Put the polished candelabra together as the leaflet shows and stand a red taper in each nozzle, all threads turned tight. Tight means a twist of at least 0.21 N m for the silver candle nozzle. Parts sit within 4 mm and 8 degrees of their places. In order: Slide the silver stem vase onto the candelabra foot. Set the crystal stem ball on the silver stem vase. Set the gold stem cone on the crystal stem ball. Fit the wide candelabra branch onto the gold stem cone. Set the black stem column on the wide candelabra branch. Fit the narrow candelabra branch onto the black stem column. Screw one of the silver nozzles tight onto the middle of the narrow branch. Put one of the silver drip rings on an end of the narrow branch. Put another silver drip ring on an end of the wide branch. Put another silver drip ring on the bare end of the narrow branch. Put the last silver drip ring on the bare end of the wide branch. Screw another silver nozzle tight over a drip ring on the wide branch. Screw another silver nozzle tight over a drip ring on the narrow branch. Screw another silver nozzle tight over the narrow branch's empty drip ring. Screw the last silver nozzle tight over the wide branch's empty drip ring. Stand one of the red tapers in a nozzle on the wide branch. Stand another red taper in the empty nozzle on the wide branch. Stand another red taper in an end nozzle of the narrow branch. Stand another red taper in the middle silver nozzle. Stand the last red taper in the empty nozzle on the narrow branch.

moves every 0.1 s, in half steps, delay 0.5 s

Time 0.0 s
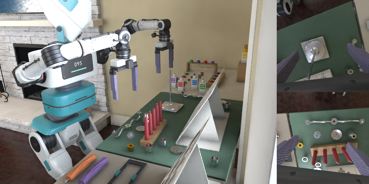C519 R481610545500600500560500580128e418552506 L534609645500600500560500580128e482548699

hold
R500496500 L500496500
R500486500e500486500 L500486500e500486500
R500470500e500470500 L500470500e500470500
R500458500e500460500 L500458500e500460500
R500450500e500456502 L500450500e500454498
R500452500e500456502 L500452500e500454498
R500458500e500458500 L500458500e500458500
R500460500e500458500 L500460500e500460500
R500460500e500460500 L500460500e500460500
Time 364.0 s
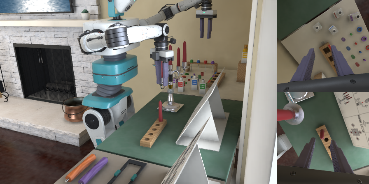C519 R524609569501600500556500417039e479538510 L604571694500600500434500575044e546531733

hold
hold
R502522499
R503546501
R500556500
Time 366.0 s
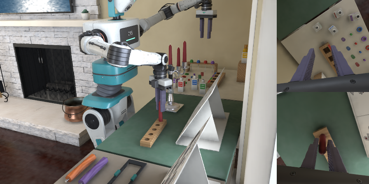C519 R523641568500600500557500418017e480555509 L604571695500600500434500575044e545530733

R500450500
R496436502
R491430504500502500500
R483416510498510501500
R475406518498518501500e494444501
R475402527500524500500
R477402535501524502500
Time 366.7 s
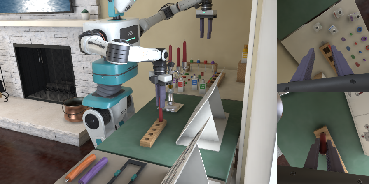C519 R523634568500600500557500418017e479552509 L604571695500600500434500575044e545530733

R480404542501524502500
R484408550501526502500
R488412559501526502500
R493416565500524500500
R497422572500524500500e530434559
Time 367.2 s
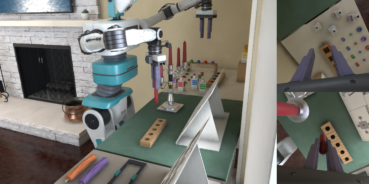C519 R517609573501600500544500410017e477539509 L604571695500600500434500575044e545531733

R499428578500526500500e529436566
R507436585500526500500e530444574
R511444590503524501500e529450581
R516454594503524501500
R519464597502524499500
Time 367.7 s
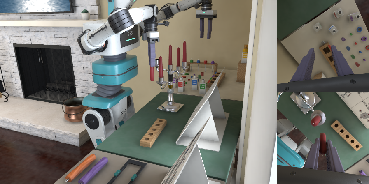C519 R514584589500600500522500402017e483524518 L604571695500600500434500575044e545530733

R523476600499524498500
R525486595501522497500
R522498576502516499500
R518504551502510499500
R511504524
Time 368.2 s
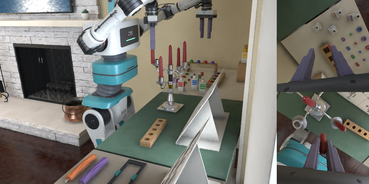C519 R516568614499600500497500400017e492508540 L604571695500600500434500575044e545530733

hold
hold
R499500498
hold
R500504500
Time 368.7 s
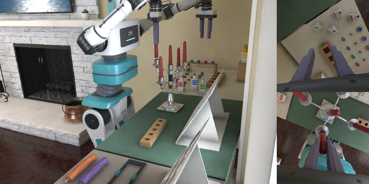C519 R522566634499600500482499402017e498504563 L604571695500600500434500575044e545530733

R500508500
R500510500
R500510500
R500510500
R500510500
R500510500
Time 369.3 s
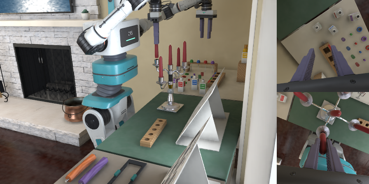C519 R522567634500600500482500402017e498504563 L604571695500600500434500575044e545530733

R500510500
R500510500
R500510500
R500510500
R500510500
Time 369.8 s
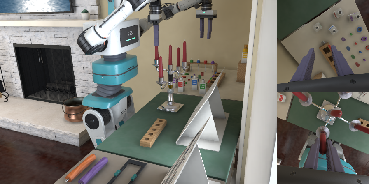C519 R522570634500600500482500402017e498505563 L604571695500600500434500575044e545530733

R500510500
R500508500
R500504500
R500502500
hold
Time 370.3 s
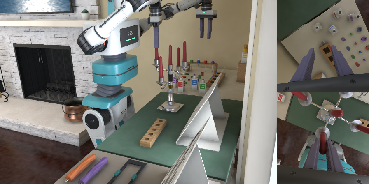C519 R522572634500600500482500402017e499506563 L604571695500600500434500575044e545530733

hold
R500500500500500500515
hold
hold
hold
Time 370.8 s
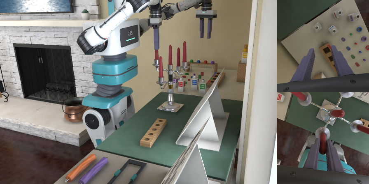C519 R522574634500600500482500402017e500506563 L604571695500600500434500575044e545530733

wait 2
R500476500
R500450500
R499434498
R498428496
R498436477
R493454452
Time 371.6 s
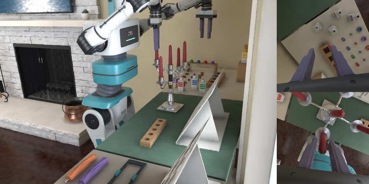C519 R522574634500600500482500402032e500506563 L604571695500600500434500575044e545530733

R488476424
R484494401
R484506395500500500500
R484514395
R482520396
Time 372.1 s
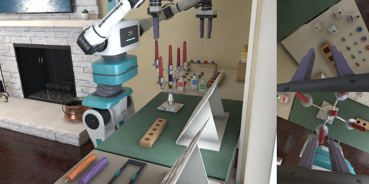C519 R522557632500600500482500402032e495501562 L604571695500600500434500575044e545530733

R482522396
R480524397
R481526398
R481528398
R479530399e434540436
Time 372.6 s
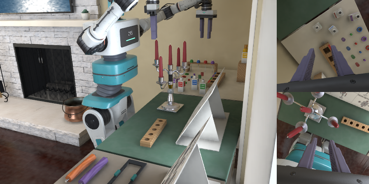C519 R518556606501600501482501402032e487504539 L604571695500600500434500575044e545530733

R477530400
R475528401
R474524402
R475518405
R482510424
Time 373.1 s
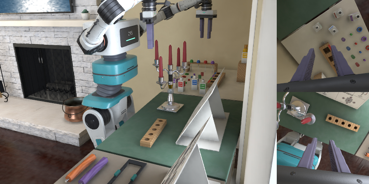C519 R512563578501600501482501402032e473515516 L604571695500600500434500575044e545530733

R488504446
R493502472
hold
hold
hold
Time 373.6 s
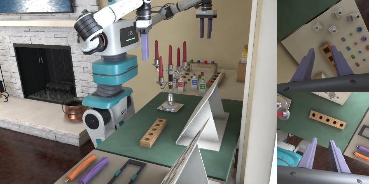C519 R505570550501600501482501402032e452528502 L604571695500600500434500575044e545530733

hold
hold
hold
hold
hold
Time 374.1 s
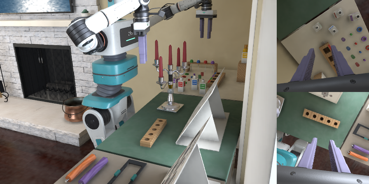C519 R503571543500600500482500402032e447531500 L604571695500600500434500575044e545530733

hold
hold
hold
hold
hold
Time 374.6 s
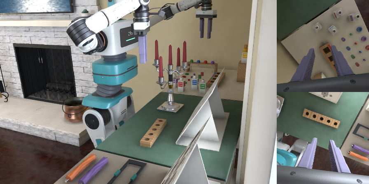C519 R503571543500600500482500402032e448531500 L604571695500600500434500575044e545530733

hold
hold
hold
hold
hold
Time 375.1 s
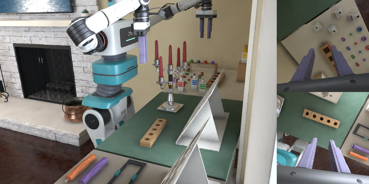C519 R503571543500600500482500402032e448531500 L604571695500600500434500575044e545530733

done
